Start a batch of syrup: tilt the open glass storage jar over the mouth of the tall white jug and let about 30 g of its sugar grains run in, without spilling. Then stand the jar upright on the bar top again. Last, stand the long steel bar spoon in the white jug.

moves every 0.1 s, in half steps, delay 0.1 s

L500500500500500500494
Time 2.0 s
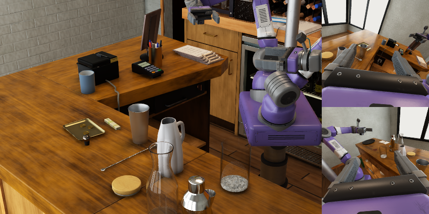C525 R543645774518507402402498481094e605623827 L581645657412507548547489588094e662635697

L498506494500498497500
L494514487499496493487
L490528474497490484500
L484542461496484477494
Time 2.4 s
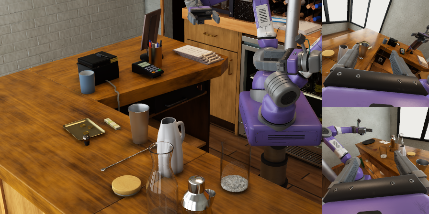C525 R543645774518507402402498481094e605623827 L579648654411513544543487590081e660633697

L481552450495482473500
L478558445492480470493
L480560443494478468500
L481560445494478468494
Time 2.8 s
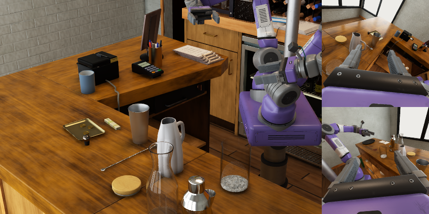C525 R543645774518507402402498481094e605623827 L575660643411534530526484595068e652628695

L481560445494478468500
L481558445494480468494
L481558445494480468500
L483558444492478470493
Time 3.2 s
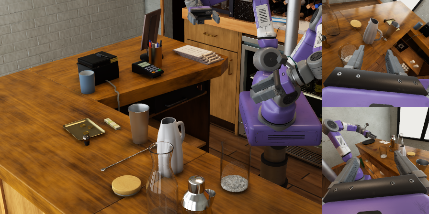C525 R543645774518507402402498481094e605623827 L571673631418555515508484598056e641624692

L483558444492478470500
L484558445494478468494
L484558445494478468500
L485556444494478468497
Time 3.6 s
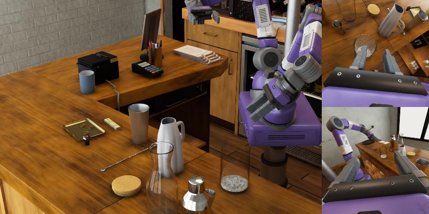C525 R543645774518507402402498481094e605623827 L567686619432573500488490599043e630622687

L487554445494480468500
L488552450493480471500
L489542460493484477500
L493528471496488483500
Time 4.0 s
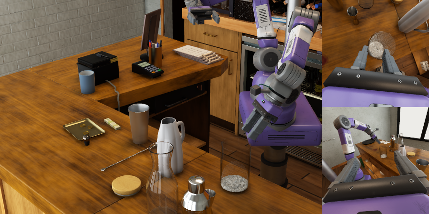C525 R543645774518507402402498481094e605623827 L565697608450586488474498596040e619623682

L497514484
hold
L502502499
hold
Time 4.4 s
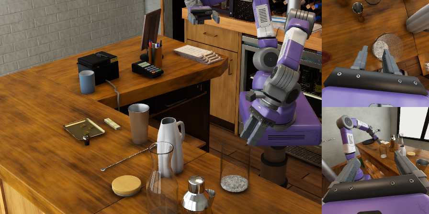C525 R543645774518507402402498481094e605623827 L564698606453587486471500596040e617623680

hold
L496510498
L489524496
L481544493
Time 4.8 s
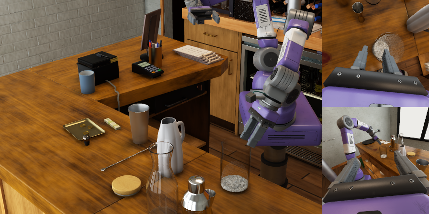C525 R543645774518507402402498481094e605623827 L563701605453587486471500596040e616624679

L474564491
L472568490
L475560490499498498500
L482546495
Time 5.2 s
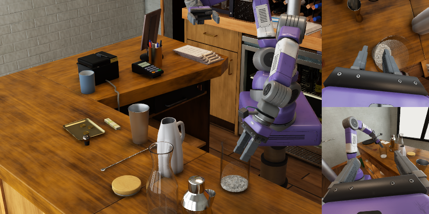C525 R543645774518507402402498481094e605623827 L558714603454587486470500596040e607627674

L487528498500500500500
L495514497
hold
hold
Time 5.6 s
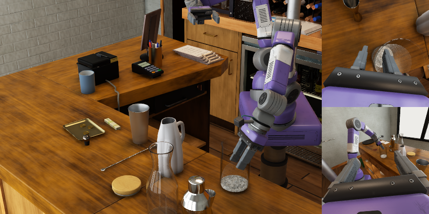C525 R543645774518507402402498481094e605623827 L556719603454587486471500596040e604628672

L501498502500500500460
hold
L500500500
hold
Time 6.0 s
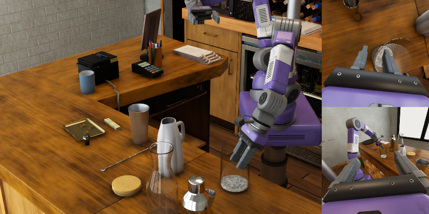C525 R543645774518507402402498481094e605623827 L556718603454587486471500596036e604628672

hold
hold
hold
hold
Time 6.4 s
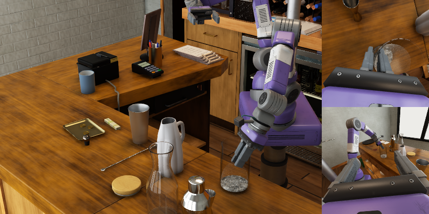C525 R543645774518507402402498481094e605623827 L556718603453587487471499596015e604628672

hold
hold
hold
L504490499
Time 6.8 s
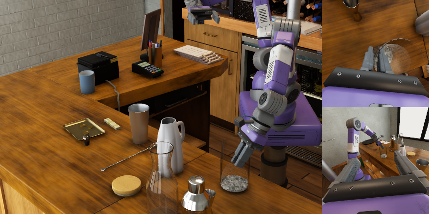C525 R543645774518507402402498481094e605623827 L556718603453588487470499595015e604628672

L508474501493500498500
L513454502490502498500
L511438506492502499500
L495434507486506499500
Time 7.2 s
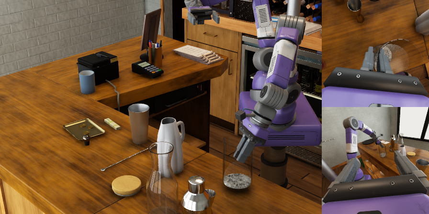C525 R543645774518507402402498481094e605623827 L558710603455587482471505596015e610625676

L470442508480512499500
L444452509477518498500
L428460509475522498500
L421462510472524498500
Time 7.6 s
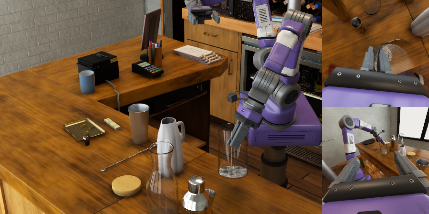C525 R543645774518507402402498481094e605623827 L548700605454584472483523596015e614624680

L420462512472524498500
L421462510473524500500
L421462510473524500500
L423462512472524498500
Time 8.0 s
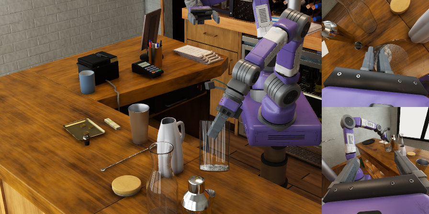C525 R543645774518507402402498481094e605623827 L531692607449578463501543590015e611624679

L422462515472524501500
L427464516471522504500
L428462518471522507500
L432464519471522509500
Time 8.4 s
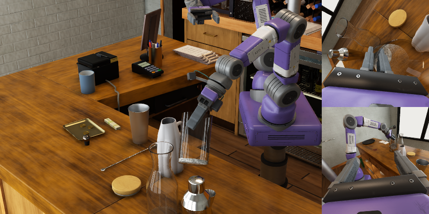C525 R543645774518507402402498481094e605623827 L514685610441568457514562577015e607624679

L433462521472524511500
L433464521474524512500
L433462521474522512500
L435464522472522511500
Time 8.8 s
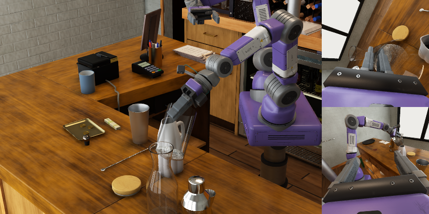C525 R543645774518507402402498481094e605623827 L500677614428553456520577560015e603625678

L435462522471522512500
L435462522471522512500
L438464523471522512500
L449470526472520514500
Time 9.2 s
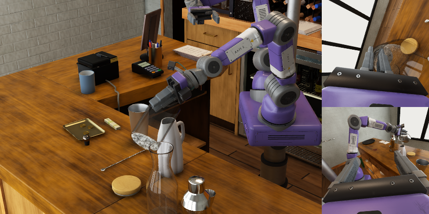C525 R543645774518507402402498481094e605623827 L485670619417537459521590539015e597627678

L463476530473520515500
L489488539472518517500
L514502543472516519500
L529508546473512521500
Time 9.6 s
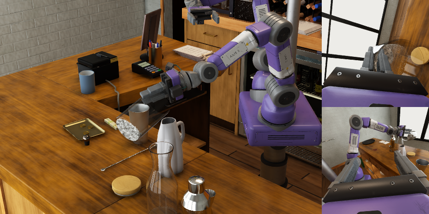C525 R543645774518507402402498481094e605623827 L481668627408519465514598517015e597626679

L532508543476512521500
L525508534482510516500
L515504524488506511500
L508500512492502507500
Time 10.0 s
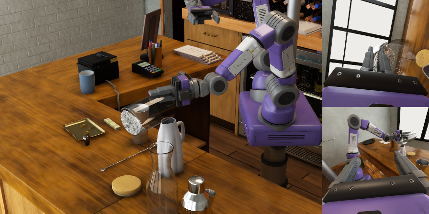C525 R543645774518507402402498481094e605623827 L487670635405504470503600503015e599626679

hold
hold
hold
hold
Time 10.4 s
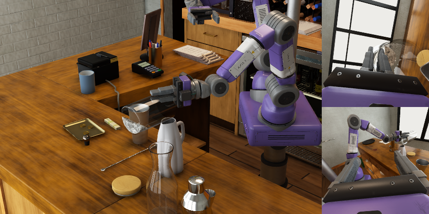C525 R543645774518507402402498481094e605623827 L487670635405503470502600502015e599626679

hold
hold
hold
hold
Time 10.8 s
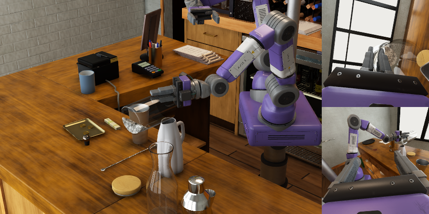C525 R543645774518507402402498481094e605623827 L487670635405503470502600503015e599626679

hold
hold
hold
hold
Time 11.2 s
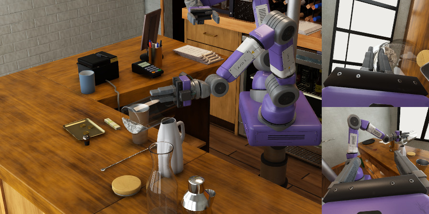C525 R543645774518507402402498481094e605623827 L487670635405503470502600503015e599626679

hold
hold
hold
hold
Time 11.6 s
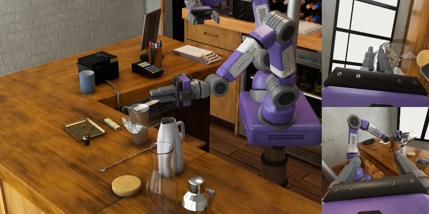C525 R543645774518507402402498481094e605623827 L487670635405503470502600503015e599626679

hold
hold
hold
hold
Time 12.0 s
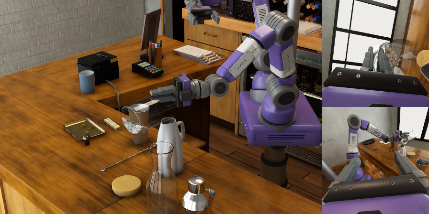C525 R543645774518507402402498481094e605623827 L487670635405503470502600503015e599626679

hold
hold
L508498509494498505500
L515500514491496511500
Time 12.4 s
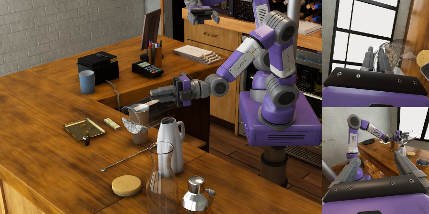C525 R543645774518507402402498481094e605623827 L488670636405502470501600501015e599626679

L517500517486496515500
L516500515483498514500e483502504
L512500514483500514500
L509498513483502514500
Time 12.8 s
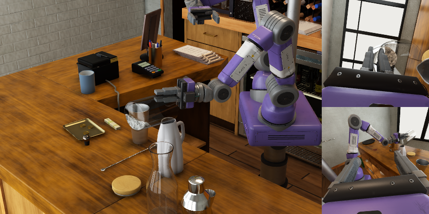C525 R543645774518507402402498481094e605623827 L491671639406489468491599491015e597626679

L511500509486500512500
L511498509489500512500
L508498509489500512500
L507496508489500509500
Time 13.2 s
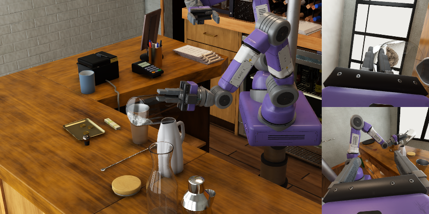C525 R543645774518507402402498481094e605623827 L493671641407479470483597483015e593627679

L505496506491500508500
L505496506492500507500
L504496505492500507500
L504494505494500505500
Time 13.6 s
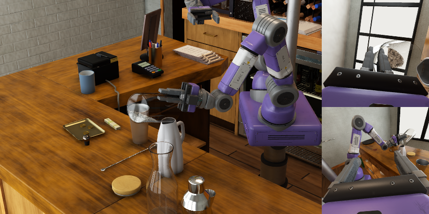C525 R543645774518507402402498481094e605623827 L494671642408474471480595478015e591628679

L503496503494500505500
L503496503
L501498502495500504500
L501496502
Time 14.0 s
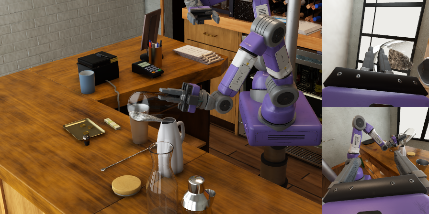C525 R543645774518507402402498481094e605623827 L495671642409471471478595476015e590628679

hold
L501496502
hold
hold
